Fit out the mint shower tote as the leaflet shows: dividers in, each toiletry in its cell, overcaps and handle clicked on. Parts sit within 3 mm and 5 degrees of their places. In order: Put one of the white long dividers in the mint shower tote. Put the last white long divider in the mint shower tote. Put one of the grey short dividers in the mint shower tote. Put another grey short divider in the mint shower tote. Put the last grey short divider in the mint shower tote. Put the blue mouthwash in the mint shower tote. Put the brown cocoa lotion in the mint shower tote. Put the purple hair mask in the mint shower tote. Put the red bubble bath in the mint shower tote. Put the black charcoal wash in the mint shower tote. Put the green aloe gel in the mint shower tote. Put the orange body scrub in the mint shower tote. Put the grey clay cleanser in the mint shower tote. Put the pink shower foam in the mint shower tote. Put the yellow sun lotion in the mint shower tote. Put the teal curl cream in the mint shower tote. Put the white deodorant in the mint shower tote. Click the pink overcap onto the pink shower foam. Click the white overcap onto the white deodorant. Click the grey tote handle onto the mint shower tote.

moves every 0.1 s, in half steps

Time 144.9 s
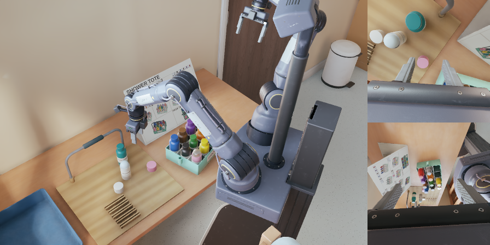C544 R580737635476592470578500437110e629685582 L449808539495600502540500592054e504702499

L388506488496534492500
L415504489497526495500
L442502491499520497500
L472500495
L492498497500502500500
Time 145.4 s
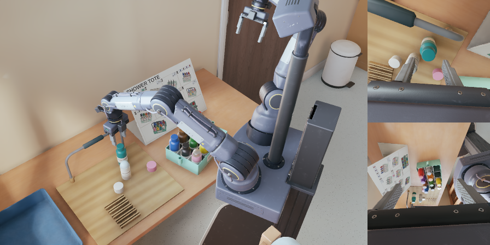C544 R580737635476592470578500437110e629685582 L432810537500600500556500583054e491717498

L500498500500500500500
hold
hold
L501528498
L501556496
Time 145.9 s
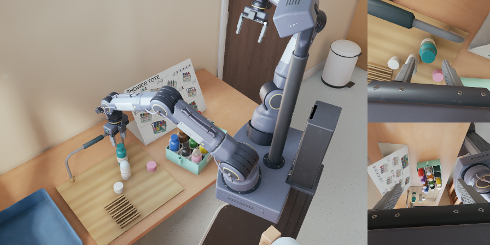C544 R580737635476592470578500437110e629685582 L432814538500600500556500583054e490718499

L501566496
L499554496500500500468
L501532496
hold
hold
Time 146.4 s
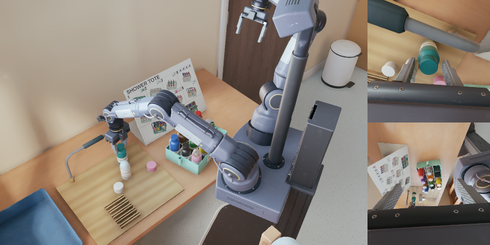C544 R580737635476592470578500437110e629685582 L432823537500600500556500583048e488724500

hold
hold
hold
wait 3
L501470498
L503436499
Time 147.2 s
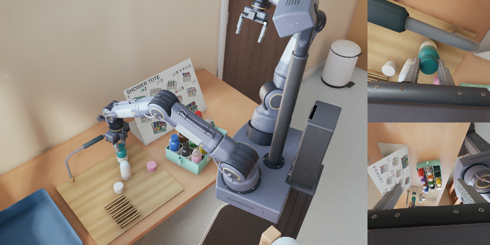C544 R580737635476592470578500437110e629685582 L432821537501600500556500583033e488723500

L510404501
L520386503
L538378506
L558388509
L584408513
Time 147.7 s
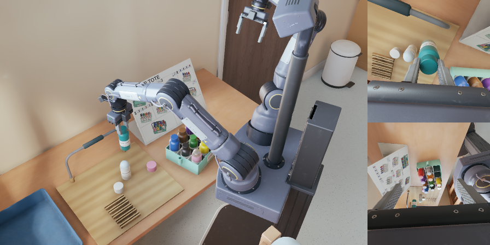C544 R580737635476592470578500437110e629685582 L440793539500600500556500583033e499706495

L602432517
L617458522
L623480522
L625492523
L627496523
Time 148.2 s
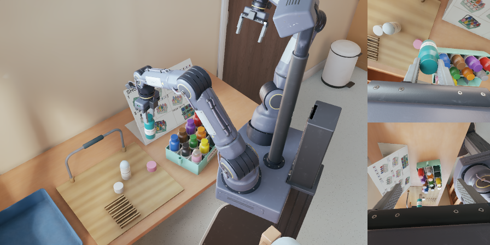C544 R580737635476592470578500437110e629685582 L470783545500600500556500583033e516691491

L626498521
L628498521
L629498524
L627500523
L626502521
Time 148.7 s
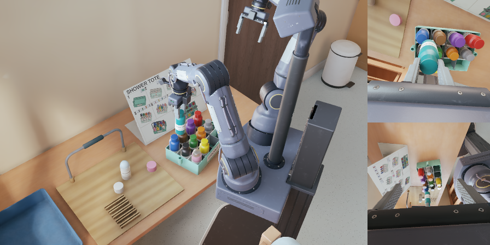C544 R580737635476592470578500437110e629685582 L504783552500600500556500583033e530684490

L626502521
L621502521
L614502519
L587502512
L556500508
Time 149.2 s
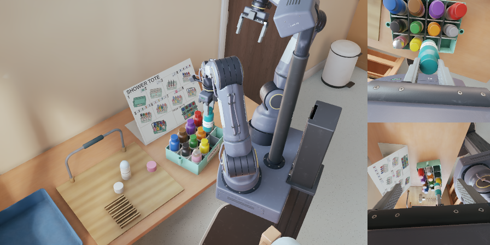C544 R580737635476592470578500437110e629685582 L534785558500600500556500583033e541682494

L530498504
hold
hold
hold
L501526498
